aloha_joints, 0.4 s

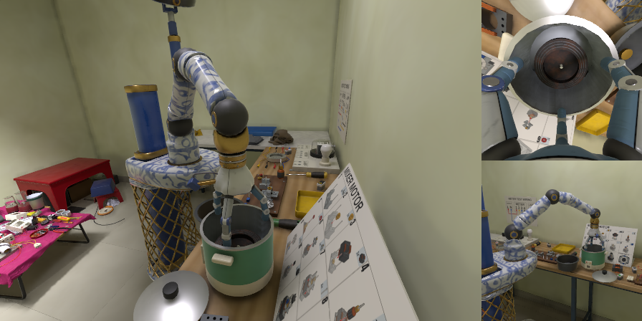R joints 31 45 -2 74 1 61 -139, 534 -300 155, -1 1 -100, -26 96 1, 129, tips 0 -72 147, 63 36 146, -62 36 147. Torso joints 559. Base. Camera 787 -667 467, -50 80 -33, 85 52 -5
[0.548, 0.783, -0.027, 1.297, 0.023, 1.070, -2.417, 0.90, 0.000, -0.072, 0.147, 0.063, 0.036, 0.146, -0.062, 0.036, 0.147, 0.559, 0.000, 0.000, 0.000]

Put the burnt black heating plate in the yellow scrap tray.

[0.553, 0.870, -0.018, 1.334, 0.018, 0.946, -2.415, 0.91, 0.000, -0.072, 0.147, 0.062, 0.036, 0.147, -0.063, 0.036, 0.147, 0.559, 0.000, 0.000, 0.000]
